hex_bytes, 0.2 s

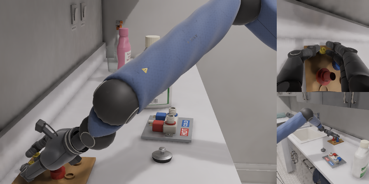R -272 428 783, -71 53 47, 34 -32 88, 17, tips 0 -20 177, 15 18 178, -15 20 178. Base. Camera 469, 0 29 96, 100 0 0

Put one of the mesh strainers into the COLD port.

800800800800800800E398007E48028007E680780081D801800800800
